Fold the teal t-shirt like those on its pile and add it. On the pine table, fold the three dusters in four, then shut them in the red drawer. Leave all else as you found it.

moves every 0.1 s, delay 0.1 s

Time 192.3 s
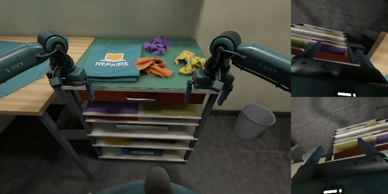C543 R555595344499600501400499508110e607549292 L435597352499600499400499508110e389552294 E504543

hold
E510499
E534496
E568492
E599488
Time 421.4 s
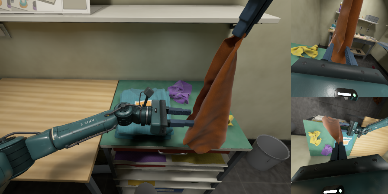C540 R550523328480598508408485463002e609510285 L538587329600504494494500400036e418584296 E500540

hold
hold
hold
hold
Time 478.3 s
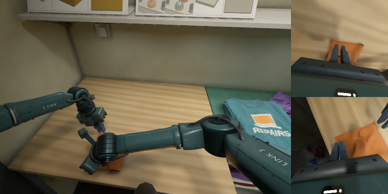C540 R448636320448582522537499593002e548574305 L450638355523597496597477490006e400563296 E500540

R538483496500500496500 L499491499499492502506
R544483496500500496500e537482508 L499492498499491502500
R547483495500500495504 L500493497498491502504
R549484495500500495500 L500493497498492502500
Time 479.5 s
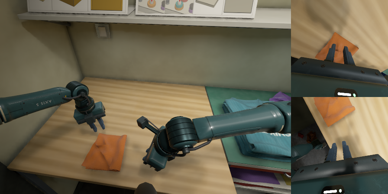C540 R505616313465591523540492591022e595554302 L449631352516599499595485528029e396558295 E500540

R541491495498504495503 L504499496500492502503
R541491495498504495500 L505499496500492501500
R541492495498504495504e529484477 L504499495500492501503
R542492495498504495500 L504499495500493501500
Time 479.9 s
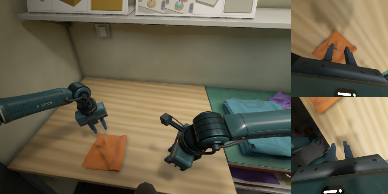C540 R523612311473594522545492589029e609549293 L451631350513599501591487539036e396558295 E500540

R542493495497503496503 L505500495500493501500
R542494494497503496500 L506500495500492502500
R540494495498504496500 L506500495500493502503
R530496496498503496500 L504500496500495501500
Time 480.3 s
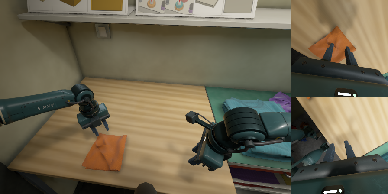C540 R542609308480596520549492587032e622544279 L453631348511599503586489550039e396558295 E500540

R518498498 L503500497500497500500
R508499499
hold
hold
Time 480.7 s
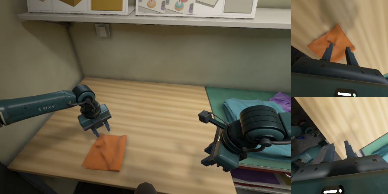C540 R549608307483597520550491586032e627543271 L454631347510599504584490553039e396558295 E500540

hold
L504504495500499501500
L509509489499497503495
L517517481498496505500
L521522477497495506496e515508509
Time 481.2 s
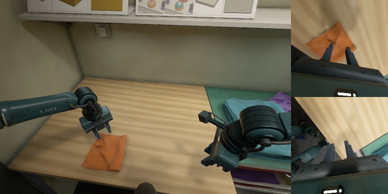C540 R549608307483597520550491586032e627543271 L456633345508600503583492555036e397559296 E500540

L517522480497494506500e516508509
L509518488498495505500
L503515494499497503500
L501513498
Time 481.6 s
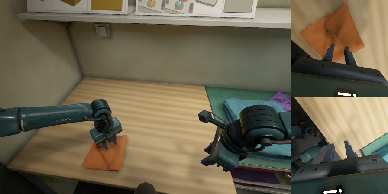C540 R549608307483597520550491586032e627542271 L463641337499600500579501561032e403562299 E500540

L501511500
L500508500
L500504500
L500502500
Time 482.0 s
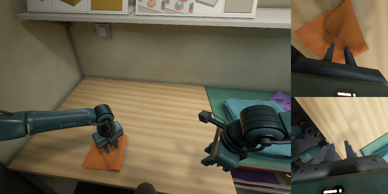C540 R549608307483597520550491586032e627542271 L463646336498600499578502562032e405565299 E500540

hold
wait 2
L500501500500500500497
L500501500500500500493
hold
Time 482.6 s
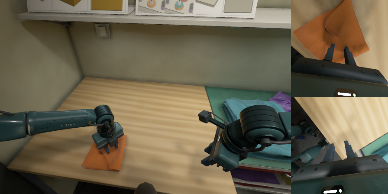C540 R549608307483597520550491586032e627542271 L463647336498600500578502562026e405565299 E500540

L500501500
hold
L500501500500500500497
L501501501
L501501501500500500495
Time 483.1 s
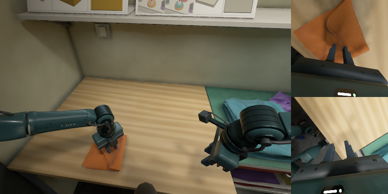C540 R549608307483597520550491586032e627542271 L463647336498600500578502562022e405565299 E500540

L501501501
L501501501500500500497
L501501501
L501501501500500500495
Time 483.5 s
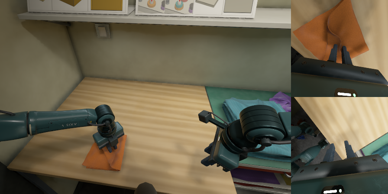C540 R549608307483597520550491586032e627542271 L464647337498600499578502562015e406565300 E500540

L502501502
L502501502500500499497
L503501502
L503501502500500500497
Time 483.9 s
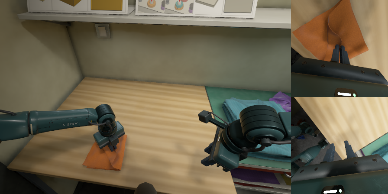C540 R549608307483597520550491586032e627542271 L464647337498600499578502562005e406565300 E500540

L503501502
L503501502
L503501502
L503501502
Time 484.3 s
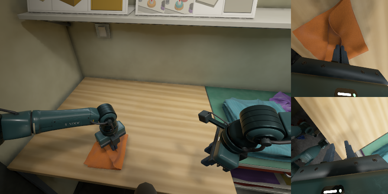C540 R549608307483597520550491586032e627542271 L465647338498600499578502562002e408565301 E500540

L502501502
hold
hold
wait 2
L500499500
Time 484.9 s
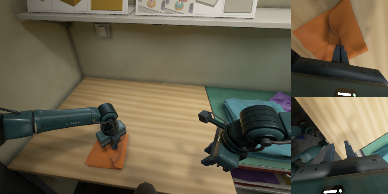C540 R549608307483597520550491586032e627542271 L466647339498600499578502562002e408565301 E500540

L499497499
L498494499
L497492498
L497491498
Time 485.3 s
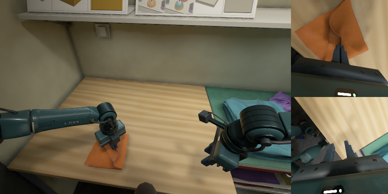C540 R549608307483597520550491586032e627542271 L465645338498600499578502562002e407565301 E500540

L497492498
L498493498
L498495499
hold
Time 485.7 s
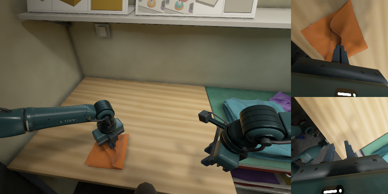C540 R549608307483597520550491586032e627542271 L464642337498600499578502562002e405563300 E500540

hold
hold
L499498499501500499500
L497495497502501497500
L494491496503502495500
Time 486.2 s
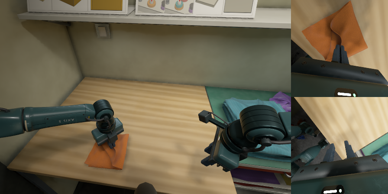C540 R549608307483597520550491586032e627542271 L464641337499600500578501562002e404562299 E500540

L491489494505502493500
L490490493506502491500
L489493492506502491500
L489497492505501492500
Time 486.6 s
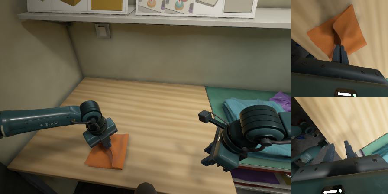C540 R549608307483597520550491586032e627542271 L460637334509599507580488559002e394560293 E500540

L488500491506501492500
L487502490506502492500
L487503489506502492500
L487503491506501492500
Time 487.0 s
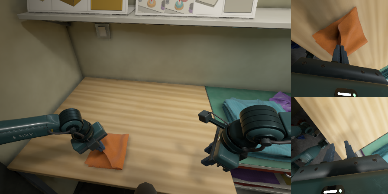C540 R549608307483597520550492586032e627542271 L455636330522596515579474556002e384560283 E500540

L489504491506501492500
L491505491505502493500
L492506492504501495500
L493508492504501496500
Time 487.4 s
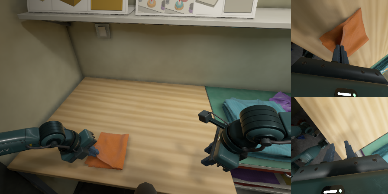C540 R549608307483597520550491586032e627542271 L450638326533592523576460551002e377559272 E500540

L494509493504501497500
L495510494503501497500
L496511494503501497500
L497509496502501498500
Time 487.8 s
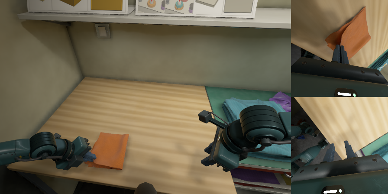C540 R549608307483597520550491586032e627542271 L447642323538588527574453548002e374559267 E500540

L499506497501501498500
hold
hold
hold
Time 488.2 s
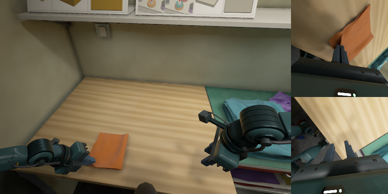C540 R549608307483597520550491586032e627542271 L447645322541586529574450545002e374560265 E500540

L500500500500500501500
L499499500499500502510e501497504
L499499500498500503507
L499499500498500503507
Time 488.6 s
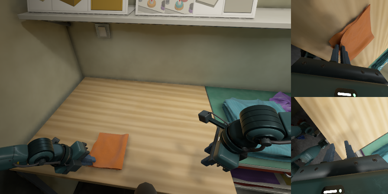C540 R549608307483597520550491586032e627542271 L446644322539588528575452546011e374559266 E500540

L500499500498500504500
L499499500497500505506
L497500498496500506500
L494501496495501507500
